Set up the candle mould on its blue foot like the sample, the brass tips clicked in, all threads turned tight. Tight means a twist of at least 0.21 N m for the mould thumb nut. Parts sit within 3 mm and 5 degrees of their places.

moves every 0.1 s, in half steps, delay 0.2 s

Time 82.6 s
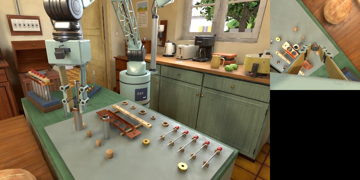C520 R443564389499600498401500515036e472430494

R475466609
R474468610506502500500
R474470610
R474472610
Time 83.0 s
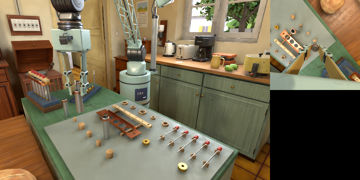C520 R438557412499600498401500516036e471415512

R474472610
R474474610504502500500
R473476612
R473478612
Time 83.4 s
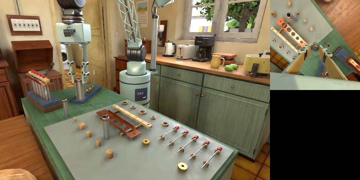C520 R432551436499600498401500516036e471404530

R471480611
R473482612506502500500
R473484612
R473486612
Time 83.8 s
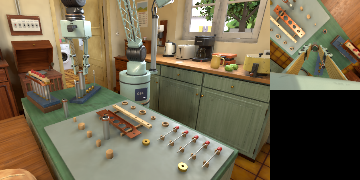C520 R427547460500600498401500517036e472396548

R470488613504502500500
R470490613
R470492613
R472492614
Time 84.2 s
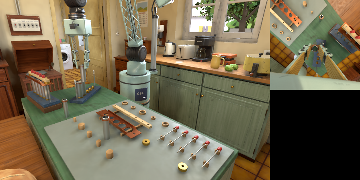C520 R421545483500600497402501518036e475390564

R475494609506502502500
R478502590
R482510564
R490510535
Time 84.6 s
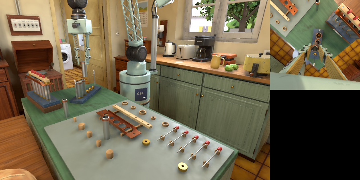C520 R416544506500600497402501519036e478387578

hold
hold
hold
hold
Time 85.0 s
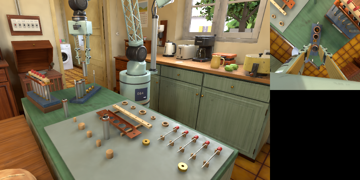C520 R415545510499600500402499519036e478387578

hold
R498524499499500497500
R496554498
R496582498
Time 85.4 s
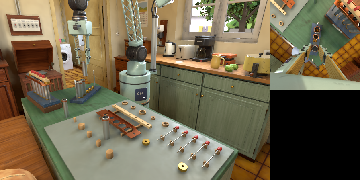C520 R415547510500600500402500519036e477387577

R499590502
R499582502
R499562502500500500500
R502532501
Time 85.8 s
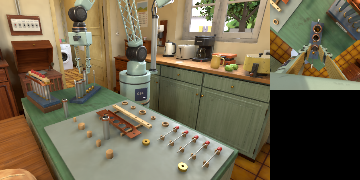C520 R414565510501600500402501519036e467391567

R500510500
hold
hold
R502508501
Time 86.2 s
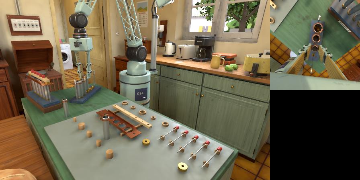C520 R414569510501600500402501519036e464392564

R502516501
R500520500499500502500
R500518500
R500512500
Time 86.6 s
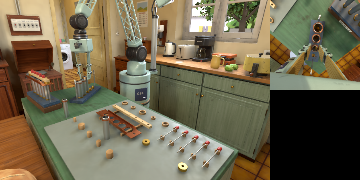C520 R415572510501600500402501519036e463393562

hold
hold
hold
hold
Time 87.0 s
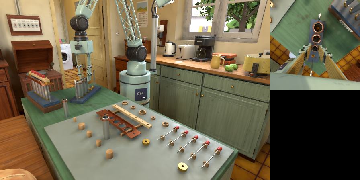C520 R415574510500600500402501519036e462394561

R500500500500500500515
hold
hold
hold
hold
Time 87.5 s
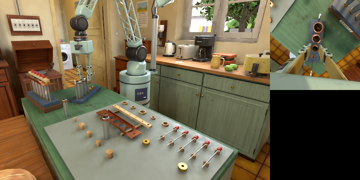C520 R415574510501600500402501519045e462394561

hold
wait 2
R500470500
R502444494
R518442466
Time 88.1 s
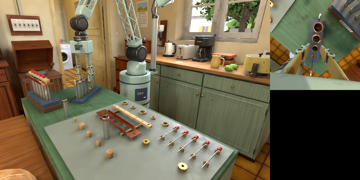C520 R414572510501600500402501519051e463393563

R532466429
R542488405501498498503
R547498396500498500503
R549508392498498499503
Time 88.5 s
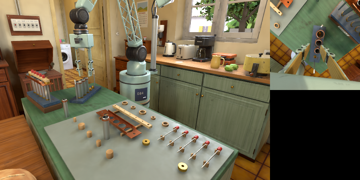C520 R420563498500600500402500519051e469392562

R551506393
R548506394
R548506394
R548508394
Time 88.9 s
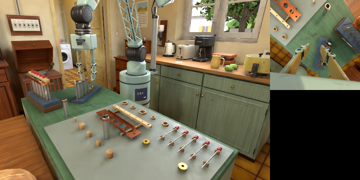C520 R430564476499600501402499518054e471396548

R548506394497498497500
R549506392
R549506392
R549508392494498498500
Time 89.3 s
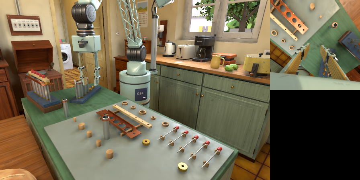C520 R440565454499600502402499517054e474402534

R548508394
R548508394
R548506394
R548506394496498498500
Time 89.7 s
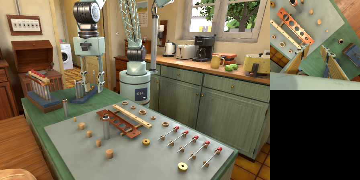C520 R450566432500600502401499517054e477409519

R549508392
R549508392
R548506394
R548506394494498500500
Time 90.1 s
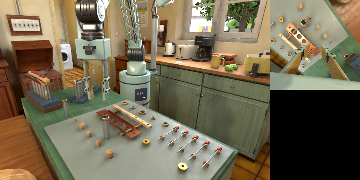C520 R460567409500600502401499516054e481419505

R546510398
R538520418
R524526443
R511518472
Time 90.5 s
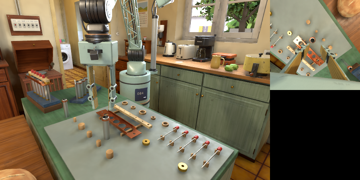C520 R470569389499600502401499515054e485430491

R505506489
hold
R500502500498500499500
hold
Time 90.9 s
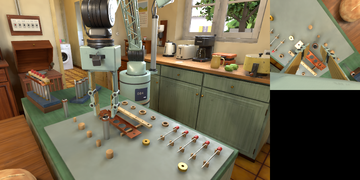C520 R471571385500600500401500515054e486432489

R500502500
R500514500
R499530497
R499536497
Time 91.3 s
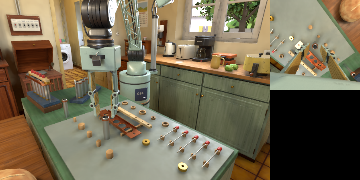C520 R471572386500600500401500515054e486432489

R500530500
R500514500
R500506500
R500500500
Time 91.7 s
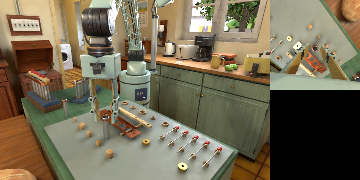C520 R471579385500600500401500515054e485435486

R500498500500500500469
hold
R500500500
hold
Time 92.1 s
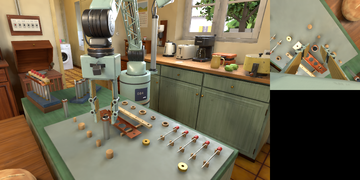C520 R471579385500600500401500515043e485435486

hold
hold
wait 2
R500472500
R498444506
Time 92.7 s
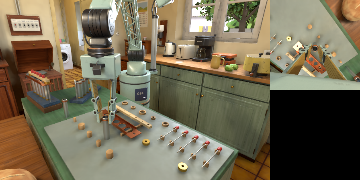C520 R471579385500600500401500515032e485435486

R487428536
R473440567
R463452591
R461460601
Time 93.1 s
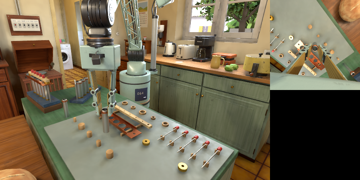C520 R469568390499600500401500515032e485426495

R458468606504502500500
R458468606
R456468605
R456468605
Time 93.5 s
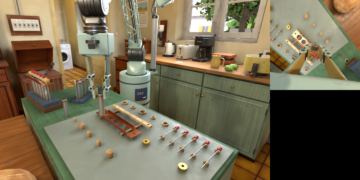C520 R460559414500600498401501516032e482412513

R457468604504502500500
R457468604
R458468606
R458468606506502502500
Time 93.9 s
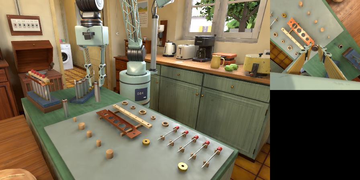C520 R452553433501600498401501516032e479402531

R456468605
R456468605
R456468605
R458468606
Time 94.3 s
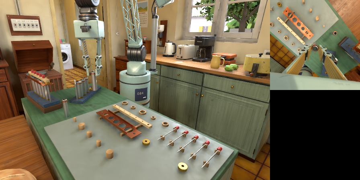C520 R443547455500600498402501517032e479394549

R457468604506502500500
R457470604
R456470605506502502500
R456468605
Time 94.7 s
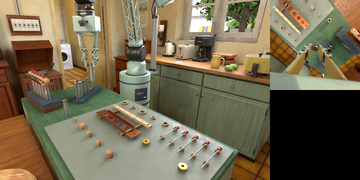C520 R435540477501600498402501518032e481388567

R456468605
R456474605
R459490604506502502500
R459510600
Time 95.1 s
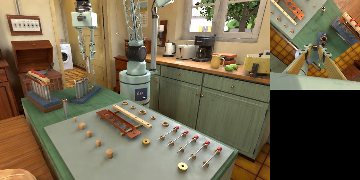C520 R426534500501600498402501518032e485385583

R465542581
R476568557
R486584529
R494588515
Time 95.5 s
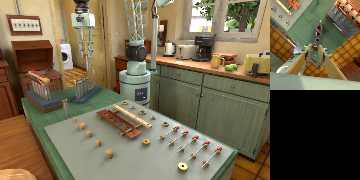C520 R418538518501600498402501519032e484385587

R496594505
R499592502
R500580500
R500564500
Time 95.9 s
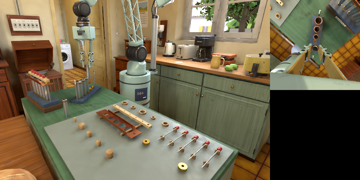C520 R417558522500600500402500519032e473388576

R500536500
R500512500
hold
hold
